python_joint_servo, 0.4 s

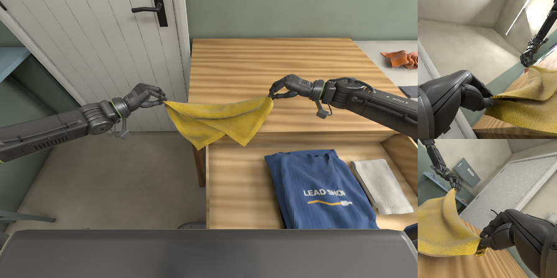R joints 78 66 -97 88 -3 37 78, 562 -226 239, 30 56 -77, 37 68 64, 0, tips 12 33 105, 19 44 106, 3 43 107, -11 38 102, -23 40 92. L joints 69 69 -93 111 49 20 24, 523 150 254, 48 -63 -61, -37 49 -79, 0, tips 12 -33 105, 17 -43 106, 4 -41 106, -11 -38 102, -23 -40 92. Torso joints 660. Base. Head 0 57. Camera 123 0 636, 54 0 -84, 0 -100 0
right.servo_j([1.368, 1.153, -1.695, 1.544, -0.052, 0.647, 1.360])
right.gripper.move(0.000)
right.move_thumb(0.012, 0.033, 0.105)
right.move_index(0.019, 0.044, 0.106)
right.move_middle(0.003, 0.043, 0.107)
right.move_ring(-0.011, 0.038, 0.102)
right.move_little(-0.023, 0.040, 0.092)
left.servo_j([1.197, 1.209, -1.628, 1.931, 0.847, 0.355, 0.415])
left.gripper.move(0.000)
left.move_thumb(0.012, -0.033, 0.105)
left.move_index(0.017, -0.043, 0.106)
left.move_middle(0.004, -0.041, 0.106)
left.move_ring(-0.011, -0.038, 0.102)
left.move_little(-0.023, -0.040, 0.092)
torso.move(0.660)
base.move(0.000, 0.000, 0.000)
head.move(0.000, 1.001)

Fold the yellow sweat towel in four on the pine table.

right.servo_j([1.325, 0.959, -1.702, 1.244, -0.066, 0.739, 1.343])
right.move_thumb(0.014, 0.049, 0.100)
right.move_index(0.017, 0.036, 0.103)
right.move_middle(0.004, 0.037, 0.103)
left.servo_j([1.048, 1.101, -1.533, 1.793, 0.961, 0.394, 0.250])
left.move_thumb(0.014, -0.048, 0.100)
left.move_index(0.016, -0.033, 0.102)
left.move_middle(0.004, -0.037, 0.103)
